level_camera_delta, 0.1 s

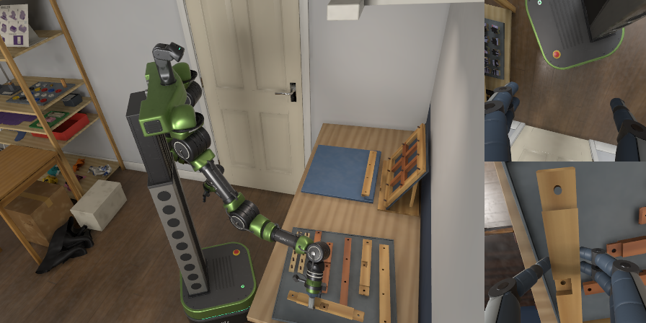R 112 1346 812, 0 100 1, 38 -1 92, 35, tips 0 -26 145, 12 26 146, -12 26 146. L -372 1521 1643, 7 100 -2, -97 7 24, 126, tips 0 75 145, 12 -74 147, -12 -74 147. Base. Camera 2205, -8 60 80, 99 13 0

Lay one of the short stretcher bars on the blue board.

R525494525500535501485t500516495i500487496m500487496 L500500500500500500500 B500500500
